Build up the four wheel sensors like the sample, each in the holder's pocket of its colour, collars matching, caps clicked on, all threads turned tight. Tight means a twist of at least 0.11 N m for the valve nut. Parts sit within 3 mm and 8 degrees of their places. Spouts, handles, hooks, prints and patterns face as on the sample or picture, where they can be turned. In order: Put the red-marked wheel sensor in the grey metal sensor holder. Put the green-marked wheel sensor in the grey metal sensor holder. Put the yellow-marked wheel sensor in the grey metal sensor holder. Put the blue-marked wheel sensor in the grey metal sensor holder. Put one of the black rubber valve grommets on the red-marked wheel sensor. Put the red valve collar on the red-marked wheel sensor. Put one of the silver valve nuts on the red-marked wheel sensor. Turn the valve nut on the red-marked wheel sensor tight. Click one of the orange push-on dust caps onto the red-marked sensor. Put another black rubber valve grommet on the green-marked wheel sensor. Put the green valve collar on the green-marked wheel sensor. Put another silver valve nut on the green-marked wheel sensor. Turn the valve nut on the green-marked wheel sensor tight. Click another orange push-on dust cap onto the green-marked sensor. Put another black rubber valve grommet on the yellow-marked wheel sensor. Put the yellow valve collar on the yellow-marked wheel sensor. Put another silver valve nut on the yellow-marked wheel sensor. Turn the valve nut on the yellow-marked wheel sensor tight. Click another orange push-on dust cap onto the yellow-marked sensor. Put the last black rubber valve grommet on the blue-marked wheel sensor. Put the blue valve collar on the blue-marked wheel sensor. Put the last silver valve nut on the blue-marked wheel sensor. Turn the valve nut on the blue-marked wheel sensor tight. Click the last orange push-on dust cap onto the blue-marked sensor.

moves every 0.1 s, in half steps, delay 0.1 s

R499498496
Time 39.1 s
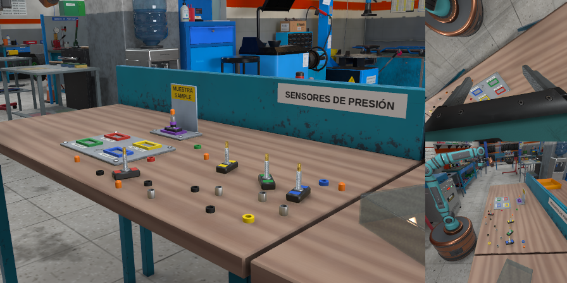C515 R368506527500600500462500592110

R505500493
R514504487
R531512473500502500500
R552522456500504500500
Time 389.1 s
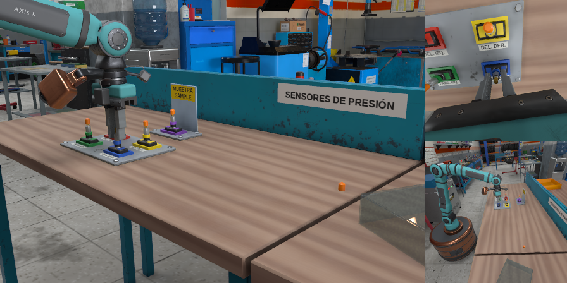C515 R443563505500600500580500440021

R500496498502372500500
R498496498500370498500
R498498498500368498500
R498498498500368498500
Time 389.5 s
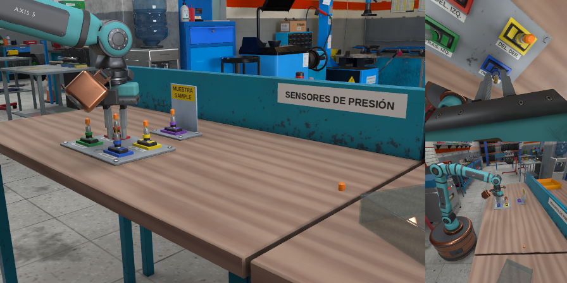C515 R443562505499600500599501510021

R500498498500370500500
R500498498500370500500
R498496498500370500500
R498496498502370500500
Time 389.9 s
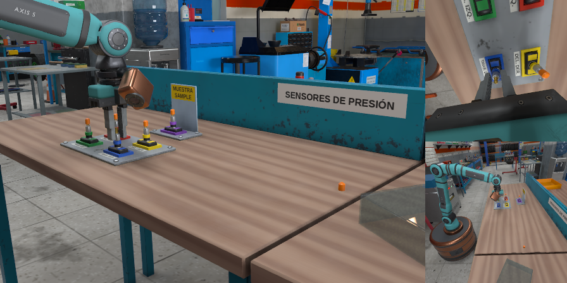C515 R443563505499600500561501579021

R498496498502370500500
R500498498502370500500
R500498498502370498500
R500498498502370500500
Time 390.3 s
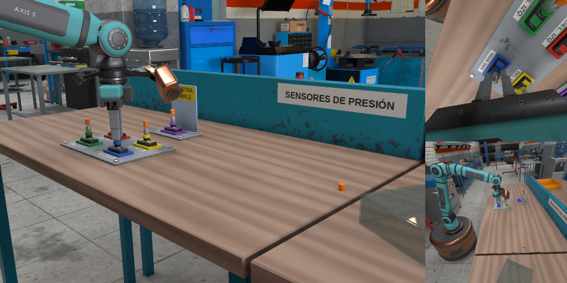C515 R443562505499600500496500600021

R498496498502370500500
R500496498500368500500
R500496498500368500500
R500498498500370500500
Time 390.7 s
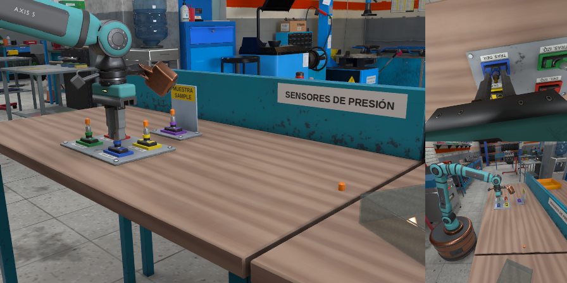C515 R443562505500600500419500558021

R500498498502370500500
R498498498502370502500
R498496498500370502500
R500496498500370500500
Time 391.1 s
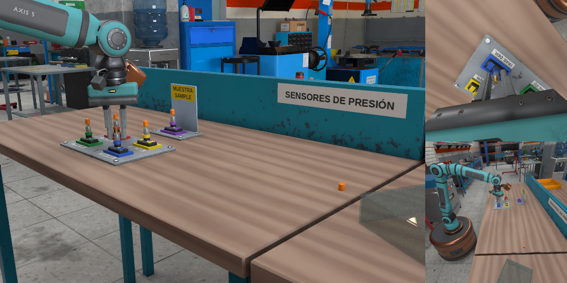C515 R443562505500600500402500481021

R500498498500370500500
R500498498500370500500
R498498498500376500500
R500498498500414500500
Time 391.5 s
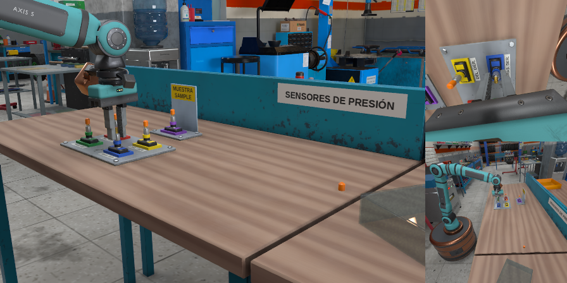C515 R443562505500600500437500422021

R500496498
hold
hold
R498498498500500500500
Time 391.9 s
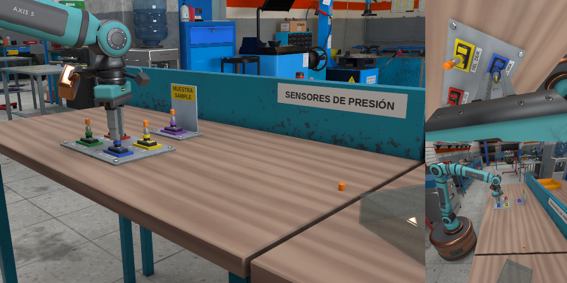C515 R443562505500600500480500402021

hold
hold
R500496498500500500479
hold
hold
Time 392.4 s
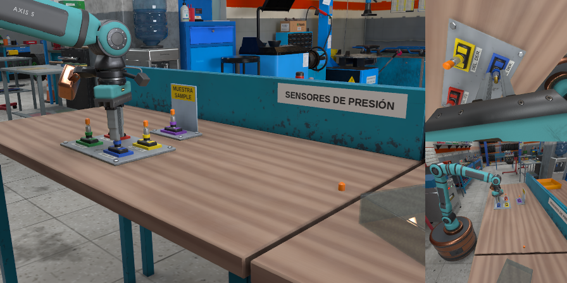C515 R443562505500600500481500402013

R498498498
R498498498500508500500
R498498498500544500500
R500498498500588500500
R500498498500618500500
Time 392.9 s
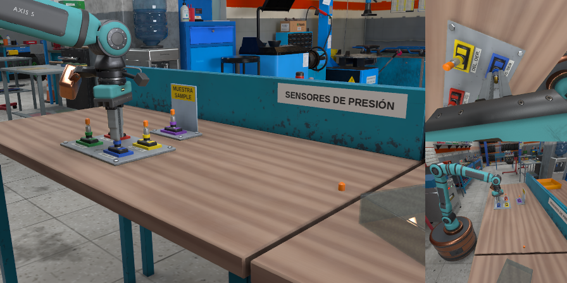C515 R443562505500600500473500404012

R500498498500628500500
R498498498502630500500
R498498498502630500500
R498498498502630500500
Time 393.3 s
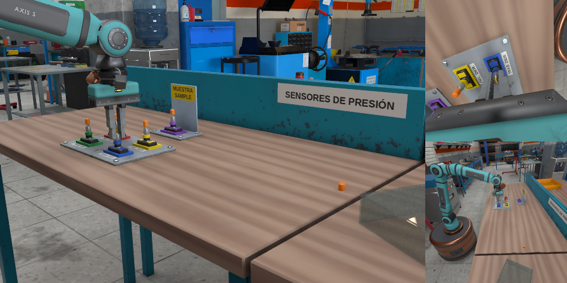C515 R443562505500600499415499448012

R498498498500630500500
R500498498500630500500
R500498498500630498500
R500498498500630498500
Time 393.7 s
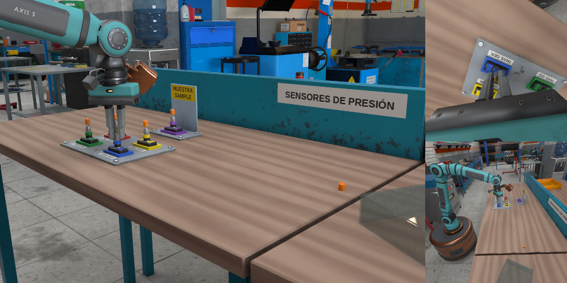C515 R443562505499600500403499526012

R498498498500630498500
R498498500500630500500
R498498500500630500500
R500498498500632500500
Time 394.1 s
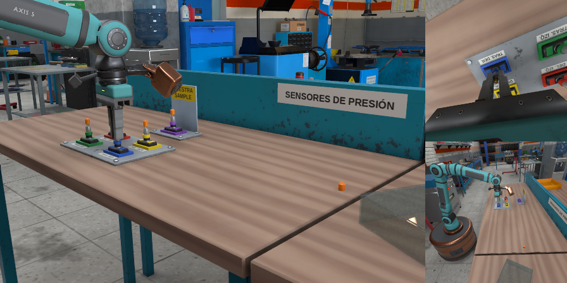C515 R443562505500600500451500587012

R500498498500632500500
R500498498500630500500
R498500498500630500500
R498500498498630500500
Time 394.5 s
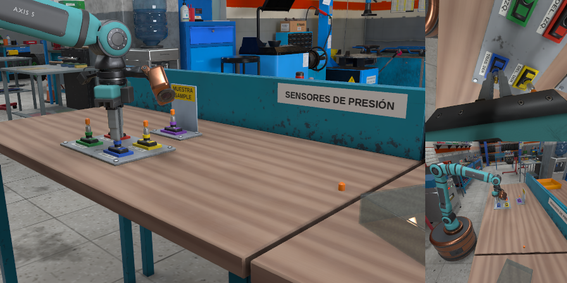C515 R443562505500600501530500596012

R498500498498630500500
R500500500500630500500
R500500498500630500500
R500500498500630500500
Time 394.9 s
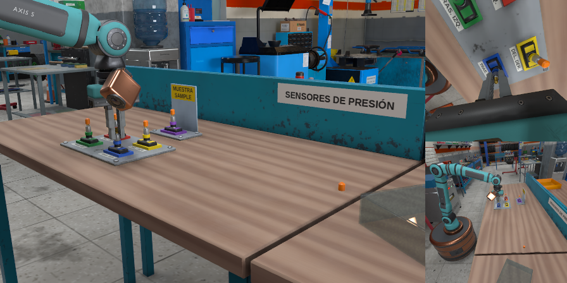C515 R443562505500600500589500545012

R500500498500630502500
R500500498500630502500
R500500498500624500500
R498500498500586500500
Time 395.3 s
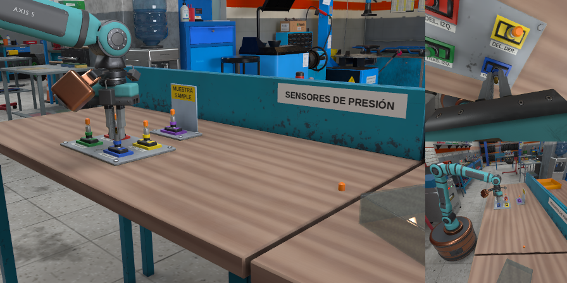C515 R443563505500600500594500467012

R498500498500544500500
hold
hold
hold
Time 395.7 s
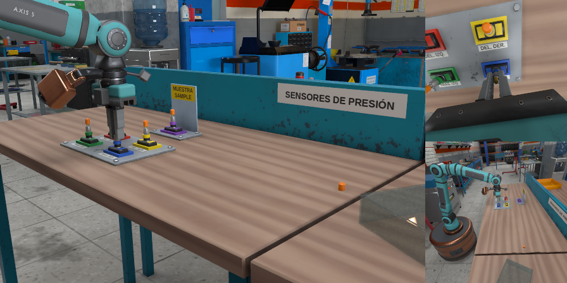C515 R443563505500600500575500434012

R500500498500498500510
R500500498500498500509
R500498498500492500500
R498496498500456500500
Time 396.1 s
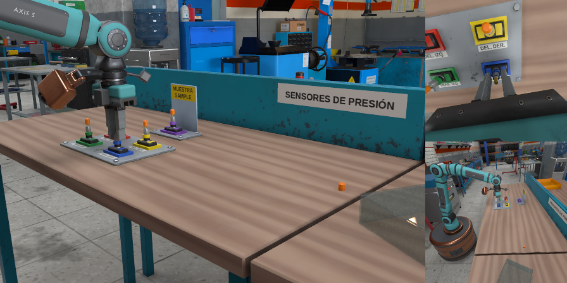C515 R443563505500600500575500434022

R498496498500412500500
R498496498500382500500
R500496498500370500500
R500498498500370500500
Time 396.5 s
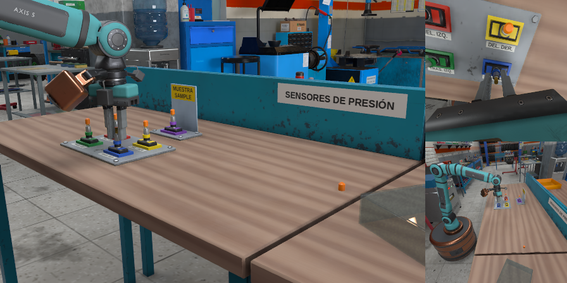C515 R443563505500600500596500471021

R500498498500370500500
R498498498500370498500
R498496498502368498500
R498496498502368500500
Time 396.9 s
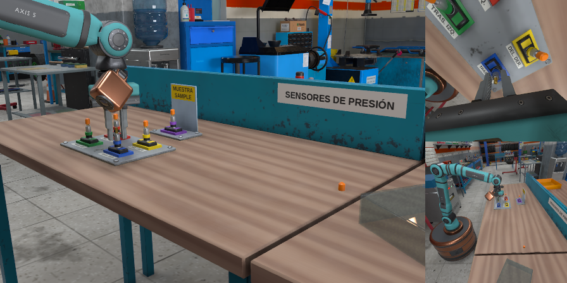C515 R443563505499600500587501549021

R500496498500370500500
R500498498500370500500
R500498498500370498500
R498496498502370500500
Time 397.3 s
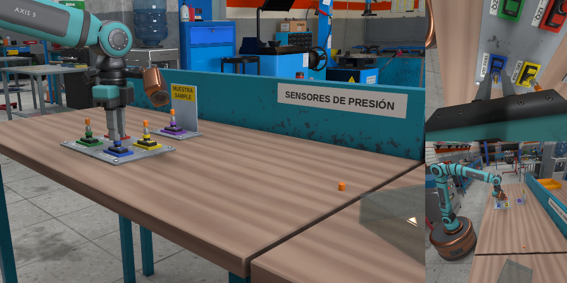C515 R443563505499600500535501594021

R498496498502370500500
R500496498502370500500
R500498498502370500500
R500498498502370500500
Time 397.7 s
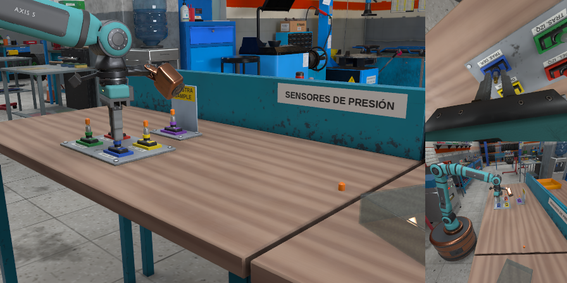C515 R443563505500600500457500590021

R498498498500370500500
R498496498500370500500
R500496498500370500500
R500496498502370502500
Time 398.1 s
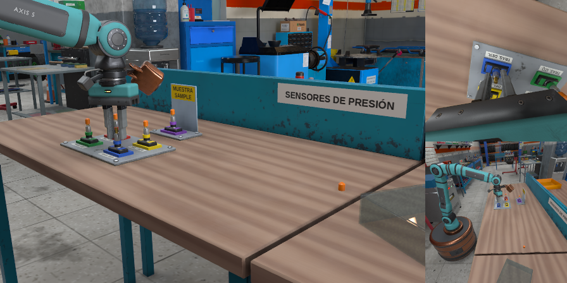C515 R443563505500600499402500522021

R500498498500370502500
R500498498500368500500
R500498498500368500500
R500496498500370500500
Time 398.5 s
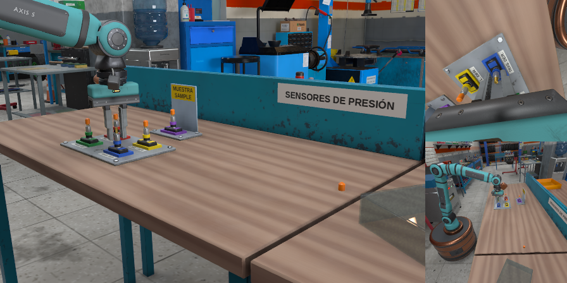C515 R443563505500600500417500444021

R498496498500378502500
R498498498500414500500
hold
R500498498500488500500
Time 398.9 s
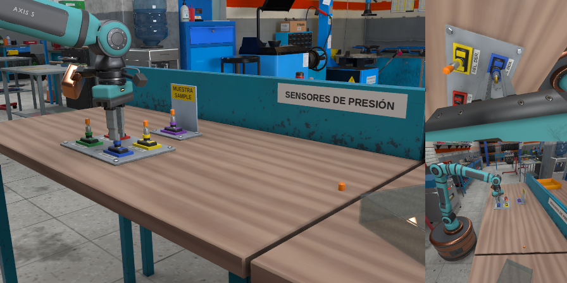C515 R443562505500600500475500403021

hold
hold
R498498498500502500479
hold
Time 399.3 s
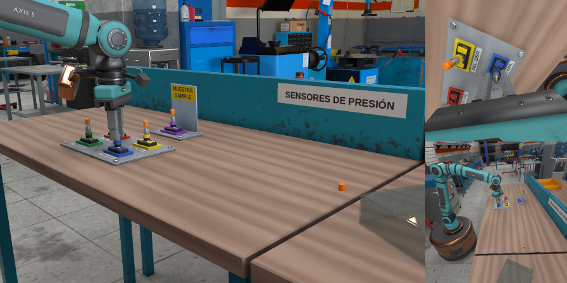C515 R443563505500600500481500402021

R498496498500500500500
hold
R500496498500506500500
R500498498500542500500
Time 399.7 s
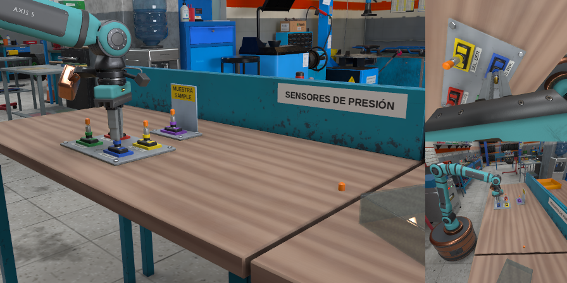C515 R443563505500600500480500402012

R500498498500582500500
R500498498500610500500
R498498498500620500500
R498498498502622500500
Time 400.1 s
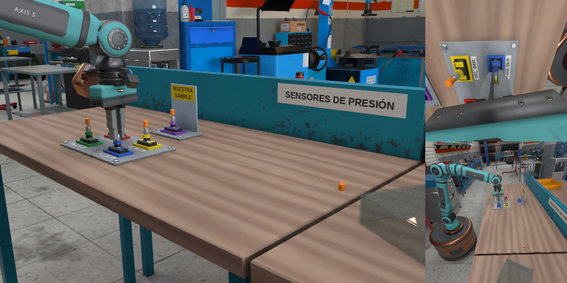C515 R443563505500600499437499423012

R498498498502622500500
R498498498502622500500
R500498498500622500500
R500498498500624500500
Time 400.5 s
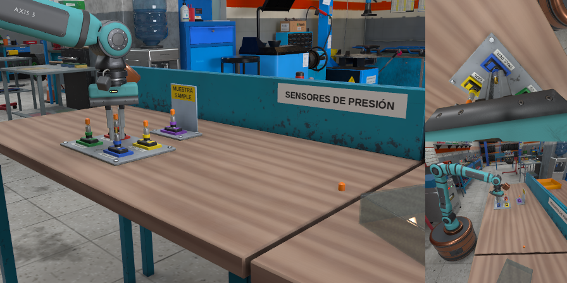C515 R443563505500600500401500487012

R500498498500624500500
R498498498500622498500
R498498498500620498500
R498498500500614498500
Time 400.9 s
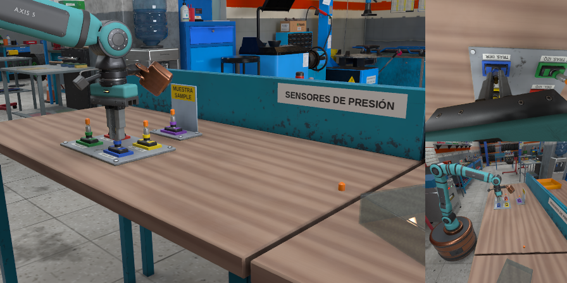C515 R443563505500600500419500559012

R500498500500604500500
R500498498500588500500
R500498498500574500500
R500498498500560500500
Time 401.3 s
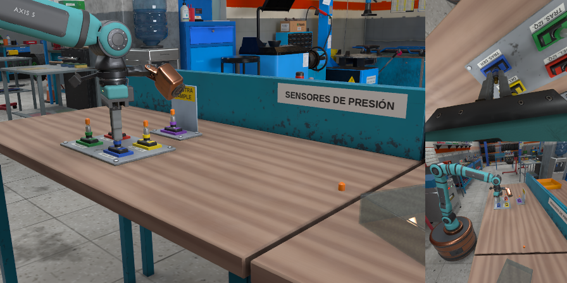C515 R443563505500600500467500595012

R500498498500550500500
R500498498500532500500
hold
R498498498500506500500
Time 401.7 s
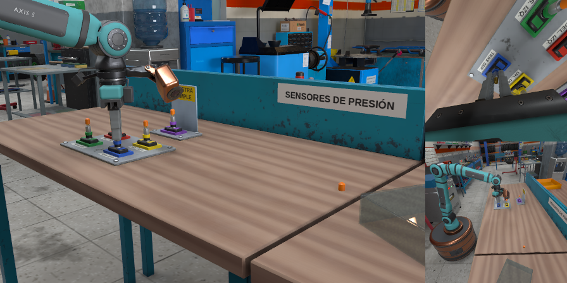C515 R443563505500600500493500600012

hold
hold
R500498498500540500500
R500498498500576500500
R500498498500602500500
